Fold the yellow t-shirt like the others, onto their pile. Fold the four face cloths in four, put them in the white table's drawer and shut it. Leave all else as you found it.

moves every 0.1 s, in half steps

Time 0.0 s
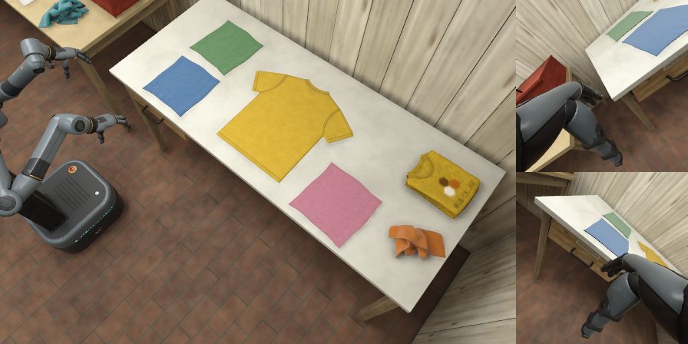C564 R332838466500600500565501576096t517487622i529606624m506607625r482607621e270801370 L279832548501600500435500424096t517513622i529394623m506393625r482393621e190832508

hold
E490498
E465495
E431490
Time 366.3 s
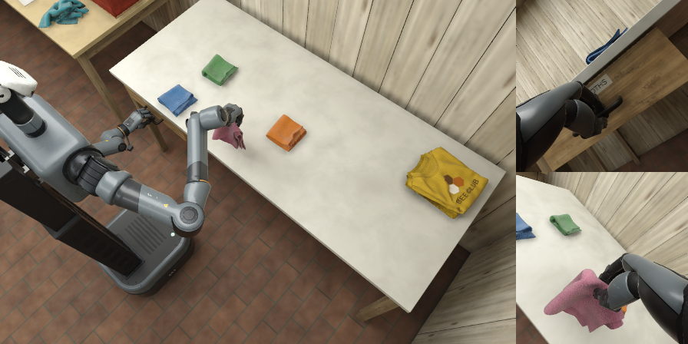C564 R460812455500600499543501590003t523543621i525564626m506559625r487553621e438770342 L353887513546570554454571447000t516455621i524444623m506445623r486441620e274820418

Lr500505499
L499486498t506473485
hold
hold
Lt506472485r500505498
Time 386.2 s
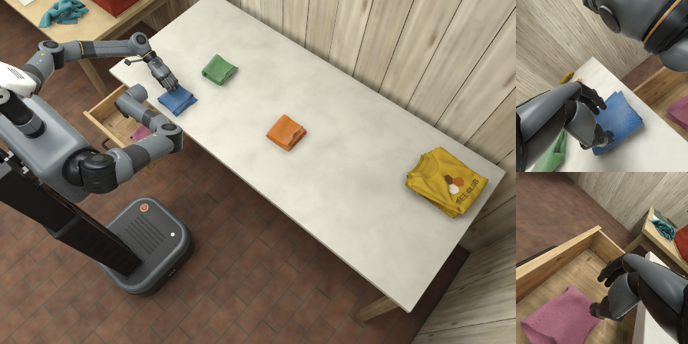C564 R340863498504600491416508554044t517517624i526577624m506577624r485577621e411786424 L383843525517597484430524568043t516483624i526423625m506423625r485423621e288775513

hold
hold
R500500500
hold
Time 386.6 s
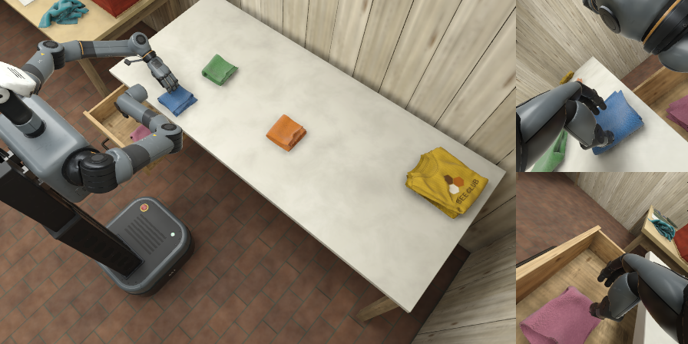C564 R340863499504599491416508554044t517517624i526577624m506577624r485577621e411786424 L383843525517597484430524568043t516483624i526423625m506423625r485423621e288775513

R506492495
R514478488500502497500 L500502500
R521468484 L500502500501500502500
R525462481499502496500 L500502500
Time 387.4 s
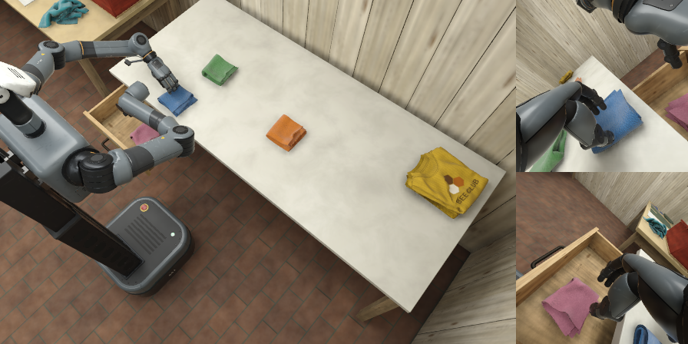C564 R351849491509599491419512558044t517517624i526577624m506577624r485577621e423780417 L383844525517597484430523568043t516483624i526423625m506423625r485423621e289775513

R546466471500504494500 L500504500
R549474468499504496500e541472465 L500502500
R554478464499504498500 L498504501
R561478463499502498500 L498504501
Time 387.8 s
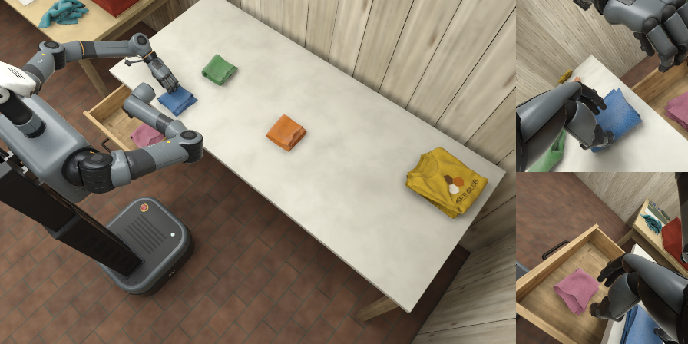C564 R362843483511599491421514560044t517517624i526577624m506577624r485577621e432775409 L383845526516597485430522568043t516483624i526423625m506423625r485423621e289775513

R567478461499502498500 L500504500
R571480460499504498500 L500504500
R575482458 L498506501
R581482459499502498500 L498506501
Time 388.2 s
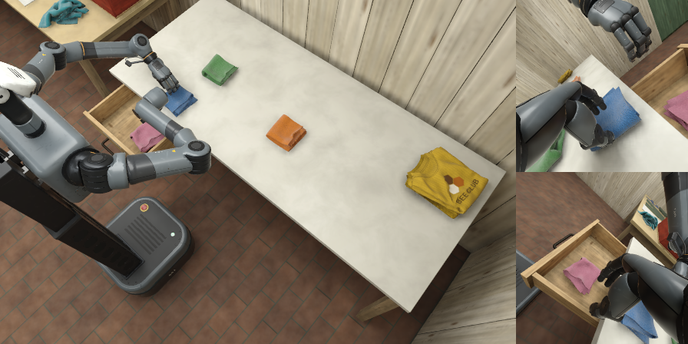C564 R376839476511599490423515562044t517517624i526577624m506577624r485577621e440769395 L383845526516597485430522568043t516483624i526423625m506423625r485423621e289775513

R582484460497502497500 L500506500
R586486459497504497500e523460438 L500506500
R588488461e519462436 L500506500
R588492461499504498500e513466439 L500506500
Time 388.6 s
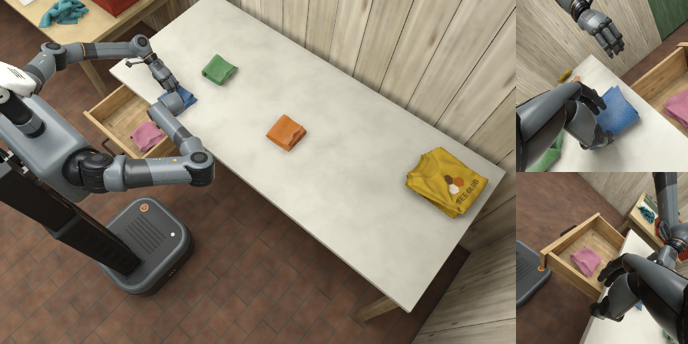C564 R396836466512599489424516563044t517517624i526577624m506577624r485577621e445761381 L383847526516597485430522568043t516483624i526423625m506423625r485423621e290776513

R585496463e508470445 L500506500
R585498466497502497500 L500504500
R583498470 L500506500
R584498472 L500506500
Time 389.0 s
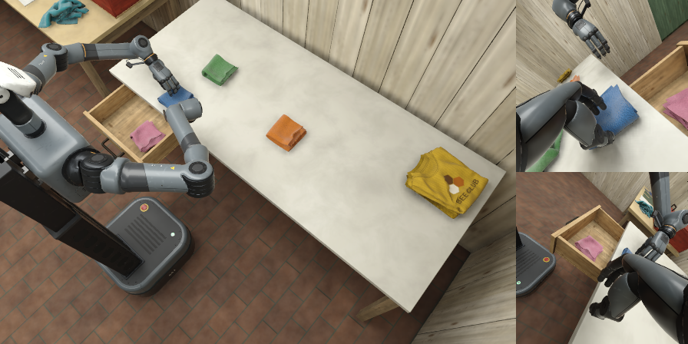C564 R414835459513598488425518564044t517517624i526577624m506577624r485577621e447756370 L383848526516597485430522568043t516483624i526423625m506423625r485423621e290777512

R584500475499500498500 L500506500
R584500477 L500506500
R581500480499500498500 L500506500
R581500483 L500504500
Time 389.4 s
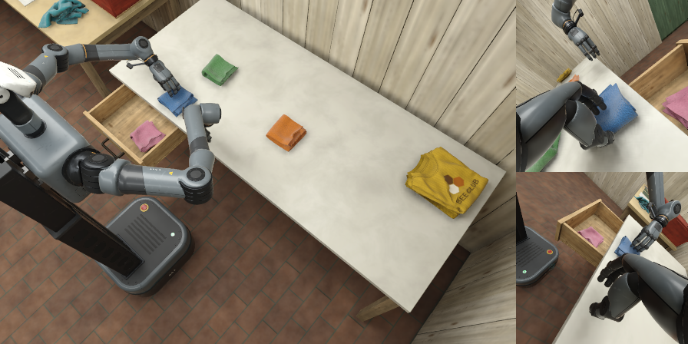C564 R432835454514598488425519564044t517517624i526577624m506577624r485577621e446753364 L383850526516597485430522568043t516483624i526423625m506423625r485423621e291778512

R579500484500500497500 L500504500
R576500487e500490497 L500506500
R575500488499500498500 L499506498
R570500492 L500504500
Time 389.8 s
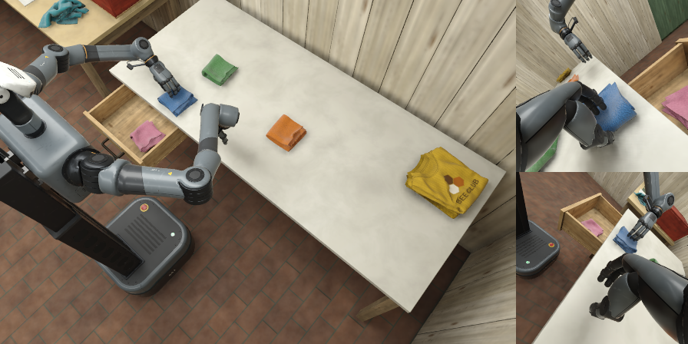C564 R449836451515598487425519564044t517517624i526577624m506577624r485577621e446752363 L383851526516597485430522568043t516483624i526423625m506423625r485423621e291778512

R566500493499500498500 L500504500
R563500493 L500504500
R559500494499500498500 L500504500
R554500495499502498500 L500504500
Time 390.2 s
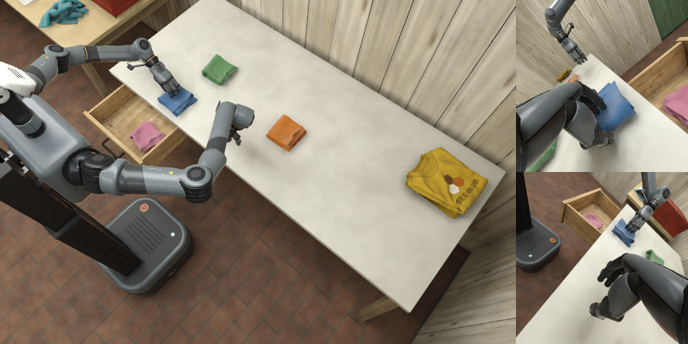C564 R462836450515598487426520564044t517517624i526577624m506577624r485577621e446754365 L383852526516597485430522568043t516483624i526423625m506423625r485423621e291779512

R550498496
R544500496 L499502498
R533500498 L500502500
R516500500
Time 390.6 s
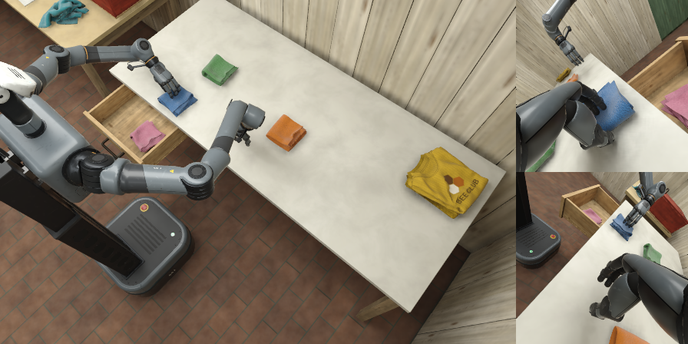C564 R470836449515598486426520564044t517517624i526577624m506577624r485577621e446755368 L383852526516597485430522568043t516483624i526423625m506423625r485423621e292779512

hold
hold
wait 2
L500502500
L500504500
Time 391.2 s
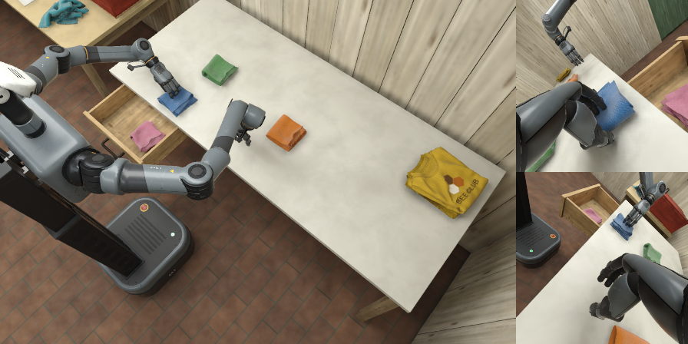C564 R470836449516598486426521564044t517517624i526577624m506577624r485577621e446755368 L383852526516597485430522568043t516483624i526423625m506423625r485423621e292779511

L499504498
L499504498
L500504500
L502504499
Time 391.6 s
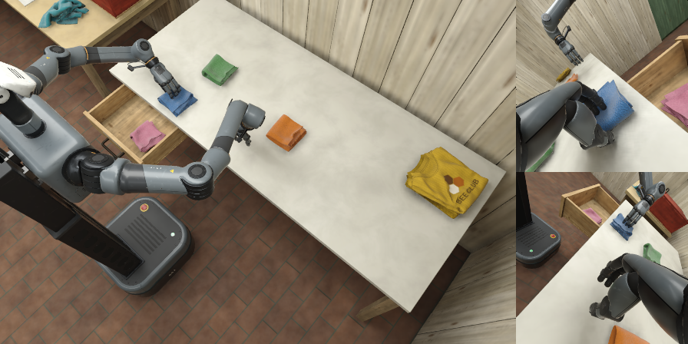C564 R470835449516598486426521564044t517517624i526577624m506577624r485577621e446755368 L383853526516597485430522568043t517483624i526423625m506423625r485423621e292779511

hold
L502504499
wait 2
Lt500498500i500501500m500501500r500505500
R500500500 L502504496t501491499i500504500m500502500r501506500
L503506495t501486498i499507499m500504499
L505504496t501481496i499510498m500506499r500503500
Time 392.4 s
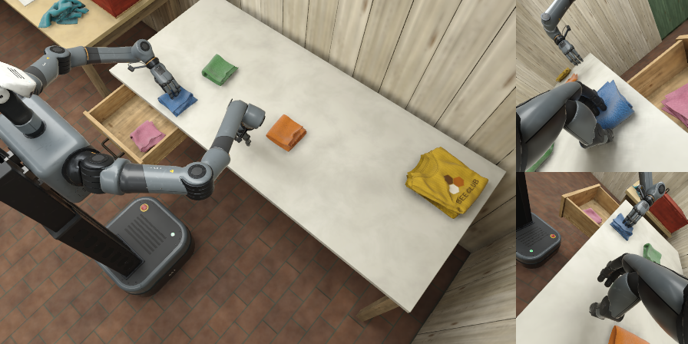C564 R470835449516598486426521564044t517517624i526577624m506577624r485577621e446755368 L383853525516597485430522568033t517476623i526426624m506426624r485428621e292780511

L503502497t501483496i499511498m500506499r500503500
L503504497t501487497m500506499r500504500
L503504497t501492498i499508499m500506499r500504500
L503504497t501494499r500504500
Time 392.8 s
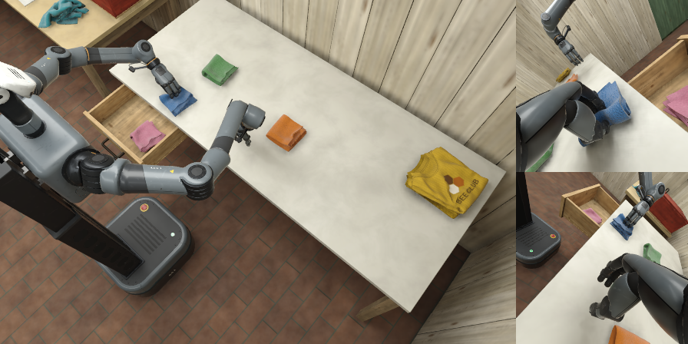C564 R470835449516598487426521564044t517517624i526577624m506577624r485577621e446755368 L384853525516597484430523568013t518462620i525434623m506431623r486432621e293780511

L502504496t501493499i499507499m500505500r500504500
L503504495t501493498i499507499m500505500r500504500
L505506496t501492497i499507498m500505499r500504500
L505506496t501491497i499508498m500505499r500504500
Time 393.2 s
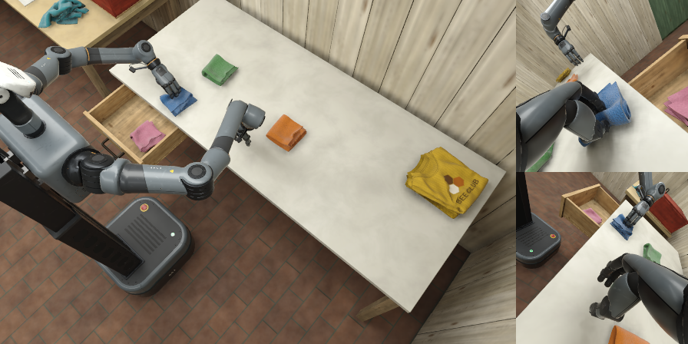C564 R470835449516598487426521564044t517517624i526577624m506577624r485577621e446755368 L385853524517597485430523568010t517462621i525437624m506435623r486436621e293780511

L503504495t501490497m500505499
L503504495
Li499507498r500502500
L503504495t501489496i499508498m500505499
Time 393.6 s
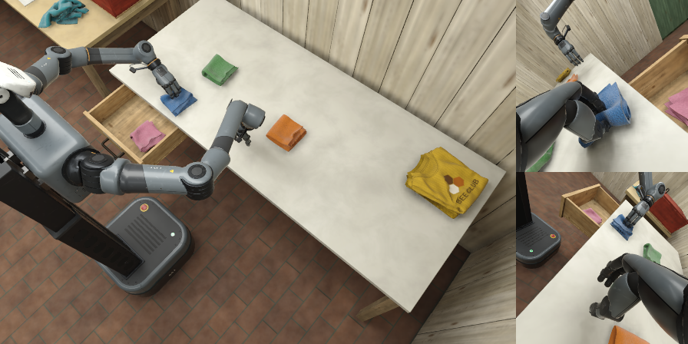C564 R470835449516598486426521564044t517517624i526577624m506577624r485577621e446755368 L385853524517597485430522568009t517463621i525438623m506436624r486439621e293780511

Lr500502500
L505506496
L503504497t502488496
Li499508498m500505499r500501500
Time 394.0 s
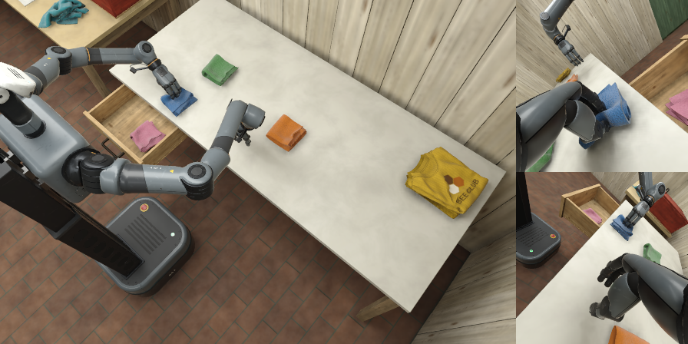C564 R470835449516598487426521564044t517517624i526577624m506577624r485577621e446755368 L386853523516597485430523568008t517463621i525438624m506437624r486440621e293780511

hold
Lr500502500
Lt502487495i499509497m500505498
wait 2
L505490496498500501500
L509476492497500500500
